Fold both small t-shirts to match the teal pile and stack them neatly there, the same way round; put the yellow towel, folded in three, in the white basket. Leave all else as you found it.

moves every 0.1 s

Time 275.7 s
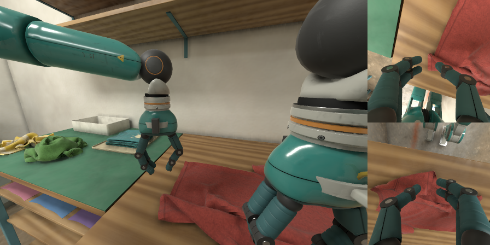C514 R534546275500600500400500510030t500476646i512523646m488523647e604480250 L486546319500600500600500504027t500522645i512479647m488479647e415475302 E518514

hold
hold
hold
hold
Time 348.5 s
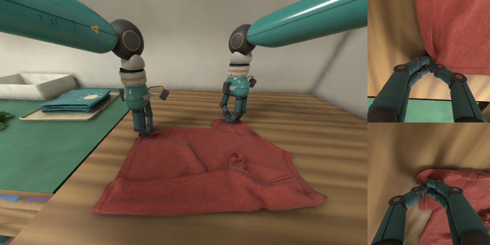C535 R543559343504600492545491411000t500490646i512502647m488502647e583480290 L471559324501600497499497400000t500508646i512495648m488495647e419479277 E494534

Rt500527484i500478488m500477487 Lt500471482i500522486m500522487
Li500522487
Lt500472483
Lm500521488
hold
R501506499500501500500
R501504498 L500502500
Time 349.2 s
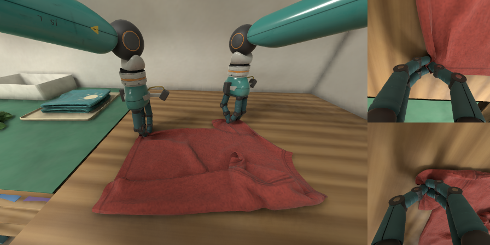C535 R543559343504600492544492411000t500490645i512501646m488502647e583480290 L471559324500600496499496400000t500507645i512495647m488495647e419479277 E494534

R501501496501502500500 L500500500
R501496495502503501500 L499498499501500500500
R501491493504504501500 L499496498502500500500
R500487492504504502500e517487496 L500494497502500500500
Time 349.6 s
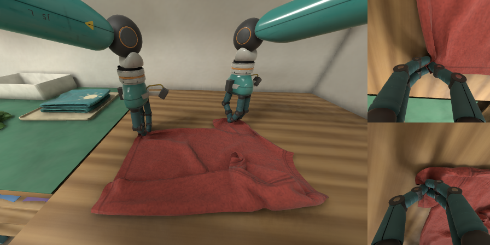C535 R543555340502600497540496409000t500490645i512501646m488502647e588478288 L471557323500600498499498400000t500507645i512495647m488495647e417478276 E494534

R499486491504505502500 L500495497502500500500
R499488491503505501500 L500497497
R499488490501505501500 L500497496
R500488490500505501500 L500497496500500500500
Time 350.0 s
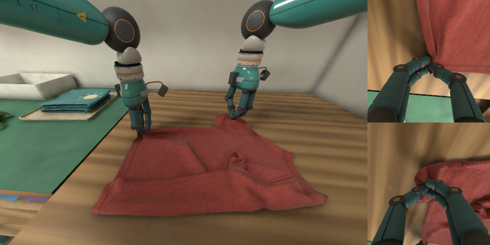C535 R543549336500600500534500406000t500490645i512501646m488502647e594473286 L471555322500600500499500400000t500507645i512495647m488495647e415476276 E494534

R500489489499506500500 L500497496
R499489489499506500500 L500497497
R498489489500506500500 L500497497
R499489489500506500500 L500497497
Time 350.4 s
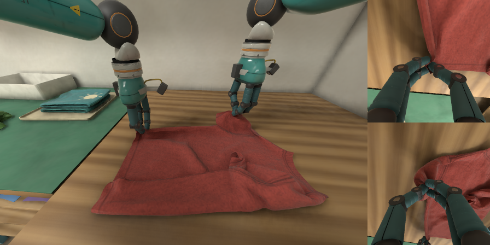C535 R542544332500600501525501403000t500490645i512501646m488502647e598469285 L471553321500600500499500400000t500507645i512495647m488495647e414475275 E494534

R499490489499505500500 L500497496
R500490488499505500500 L501498496500501500500
R499490488500506500500 L501498496
R499490487500506500500 L500498496
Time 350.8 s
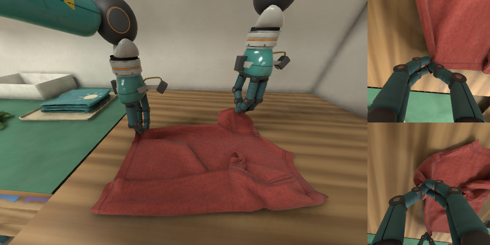C535 R542539327500600501517501401000t500490645i512501646m488502647e601467283 L471552319500600501498501400000t500507645i512495647m488495647e413474275 E494534

R499490487499506500500 L500498496
R499490486499506500500 L500498496
R499490486500506500500 L500498496
R499491485500505500500 L501498496
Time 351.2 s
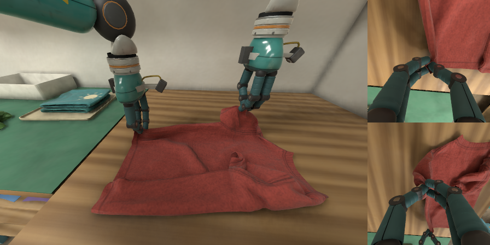C535 R541535321500600501508501400000t500490645i512501646m488502647e604464282 L471550318500600501498501400000t500507645i512495647m488495647e412473275 E494534

R499492486499505500500e505492497 L501499496
R499493488499505500500e504492497 L501500497499501500500
R499495490500504500500 L500500497
R500496492500503500500
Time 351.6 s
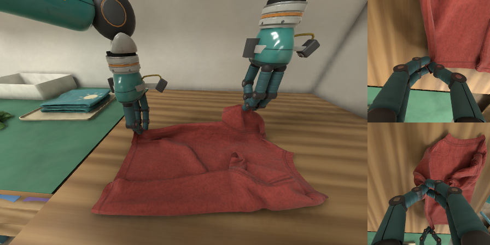C535 R541532316500600501502501400000t500490645i512501646m488502647e606461280 L471550316500600500497500400000t500507645i512495647m488495647e412473275 E494534

R500499495 L500501498
hold
hold
hold
hold
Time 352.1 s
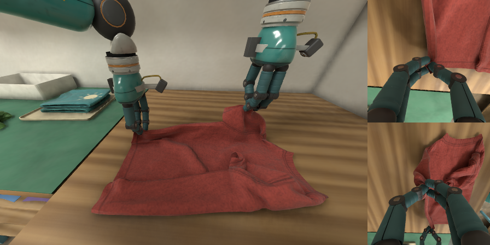C535 R541531315500600500501500400000t500490645i512501646m488502647e606461280 L471550316500600500497500400000t500507645i512495647m488495647e411473275 E494534

hold
L500501499
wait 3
R500498498500501500500 L500498499
R499495496500502500500 L500495498
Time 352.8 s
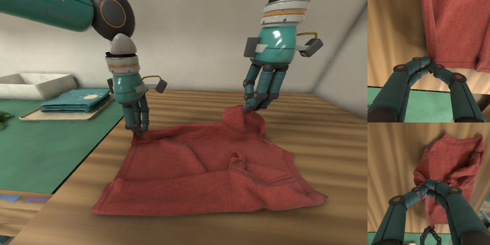C535 R541531315500600500500500400000t500490645i512501646m488502647e606461280 L471550316500600500497500400000t500507645i512495647m488495647e411473274 E494534

R499493494500502500500 L500491497
R500493492500503500500 L500491496
R500495490500505500500 L500494495501500500500
R499499488501506500500 L500498494
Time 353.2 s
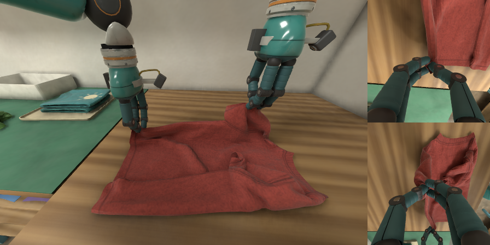C535 R541528312500600500495500400000t500490645i512501646m488502647e607459279 L471547314500600500497500400000t500507645i512495647m488495647e410471274 E494534

R499504488502506500500 L499501494502500500500
R499507488502506500500 L499503494502500500500
R500510488502506500500 L499504495502500500500
R500512488502506500500 L500505495502500500500
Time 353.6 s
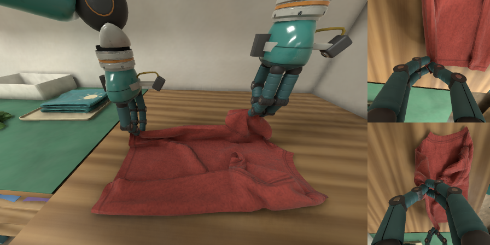C535 R541531306500600503487504401000t500490645i512501646m488501647e609460278 L471547312500600503497503400000t500507645i512495647m488495647e408471273 E494534

R500514488502506501500 L500505494502500500500
R500514488502506501500 L500506495502500500500
R500515487502507500500 L500506495502500500500
R500514488502506500500 L499506495502500500500
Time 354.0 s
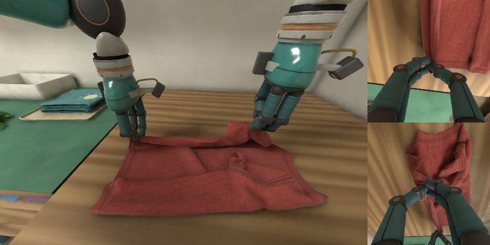C535 R541537301500600507477507403000t500490645i512501646m488501647e610463277 L471550310500600506497506400000t500507645i512495647m488495647e406472272 E494534

R500513488502506500500 L499505495503500499500
R500512487503506500500 L499505495503500499500
R499511487503506499500 L500505495503500500500
R500511488503506499500 L500506495503500500500
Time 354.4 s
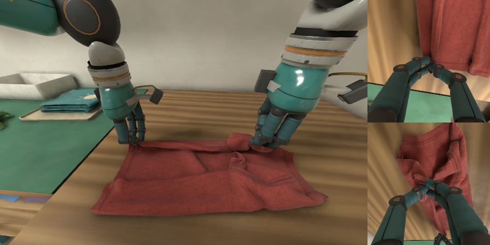C535 R540542296501599511469511406000t500490645i512501646m488501647e611466277 L471552308501599511497511401000t500507645i512495647m488495647e405473271 E494534

R500511488503507499500 L500506495504500500500
R499511487504507499500 L499505496504500500500
R499511487504506499500e496507502 L499505496504500499500
R500511488503506499500e496507502 L499505496503500499500
